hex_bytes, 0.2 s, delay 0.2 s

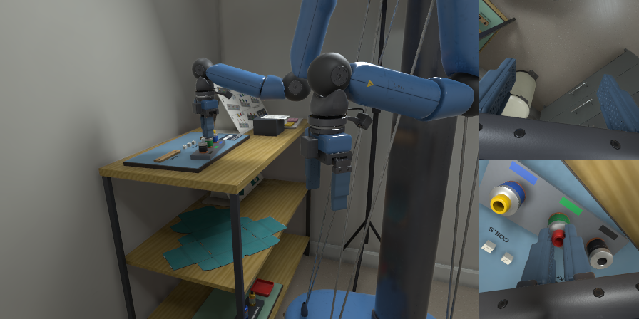R -126 258 1145, 0 100 0, 55 0 -84, 15. L 155 261 588, 0 100 0, 24 0 -97, 94. Base. Camera 1200, -1 30 95, 100 5 0

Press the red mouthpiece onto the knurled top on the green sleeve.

800800800800800800ADB800800800800800800000800800800
